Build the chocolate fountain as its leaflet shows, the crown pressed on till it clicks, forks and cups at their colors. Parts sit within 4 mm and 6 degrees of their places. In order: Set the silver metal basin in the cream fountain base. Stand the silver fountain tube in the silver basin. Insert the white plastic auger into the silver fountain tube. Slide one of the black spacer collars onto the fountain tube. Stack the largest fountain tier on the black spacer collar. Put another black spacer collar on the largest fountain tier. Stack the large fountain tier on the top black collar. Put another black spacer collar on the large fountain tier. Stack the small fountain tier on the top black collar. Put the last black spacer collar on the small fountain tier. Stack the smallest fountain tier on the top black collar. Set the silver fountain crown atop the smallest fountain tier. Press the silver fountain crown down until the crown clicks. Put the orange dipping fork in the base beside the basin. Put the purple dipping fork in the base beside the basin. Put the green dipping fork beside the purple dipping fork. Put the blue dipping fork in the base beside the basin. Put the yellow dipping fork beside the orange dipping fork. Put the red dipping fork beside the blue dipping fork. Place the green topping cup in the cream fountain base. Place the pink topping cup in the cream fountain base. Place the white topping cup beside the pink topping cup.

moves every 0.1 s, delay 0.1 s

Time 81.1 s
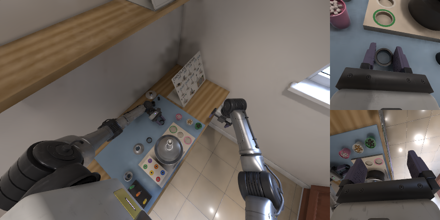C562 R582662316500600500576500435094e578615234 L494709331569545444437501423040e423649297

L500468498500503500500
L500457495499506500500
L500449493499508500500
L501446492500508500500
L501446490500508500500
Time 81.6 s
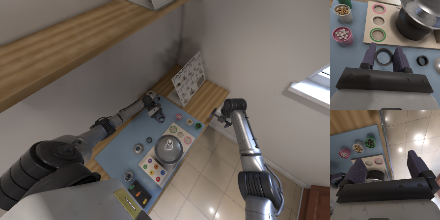C562 R582662316500600500576500435094e578615234 L494688329563546438430500429040e414647298

L502446488499509499500
L502446486499509499500
L503447485499509500500
L503448482499508500500
L504449479499508499500
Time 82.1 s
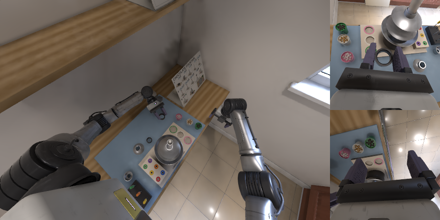C562 R582662316500600500576500435094e578615234 L496660321553546428420500441039e408641303

L505451476500508499500
L506453473500509500500
L507456468499509500500
L508461463499509500500e513501505
L509467458499508500500e516504502
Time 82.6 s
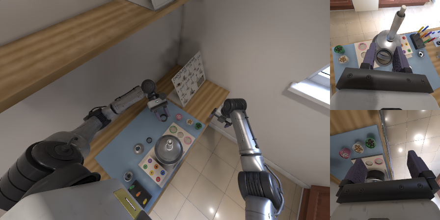C562 R582662316500600500576500435094e578615234 L498634306541546421411500454039e409638308

L511472454499508500500e518505500
L511480453500508500500e520507498
L511489454500508499500
L509495460499506499500
L507499468499505500500
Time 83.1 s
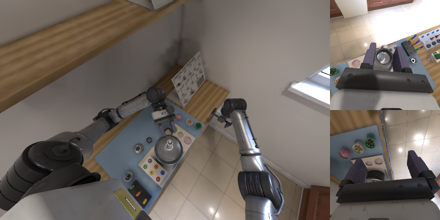C562 R582662316500600500576500435094e578615234 L504624282529546416405500467039e419641308

L504500480
L502500492500501500500
hold
hold
hold
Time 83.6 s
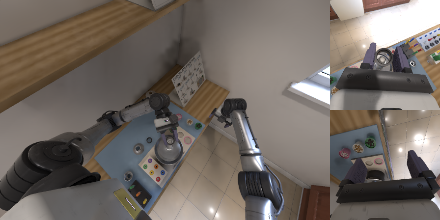C562 R582662316500600500576500435094e578615234 L505623275526545415404500471039e423643306

L500511500
L500522500
L500525500
L500522500
L500524500e495507489
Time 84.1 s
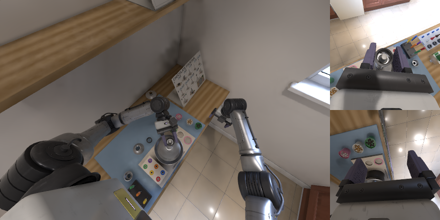C562 R582662316500600500576500435094e578615234 L505632275526545415404500471039e420644303

L500528500
L500535500
L500539500
L500540500
L500537500
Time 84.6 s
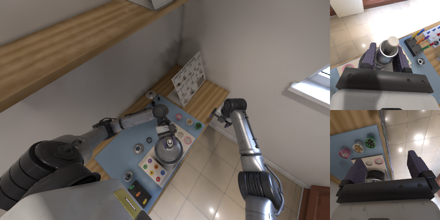C562 R582662316500600500576500435094e578615234 L505649275526545415404500471039e416648297

L500529500
L500520500
L500510500
hold
L500501500
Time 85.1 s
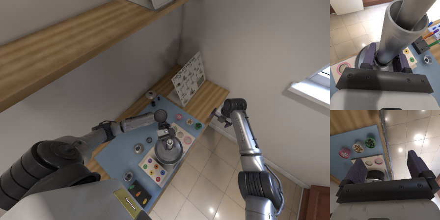C562 R582662316500600500576500435094e578615234 L505660275526545415404500471039e415649294

hold
L500501500500500500518
hold
hold
hold
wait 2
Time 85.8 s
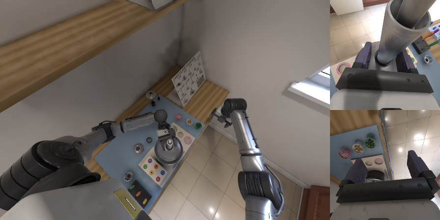C562 R582662316500600500576500435094e578615234 L505661275526545415404500471057e415649293

L500499502
L497495511
L493490522
L491489529500496500500e492493508
L492492530500491500500
L493498529500486500500
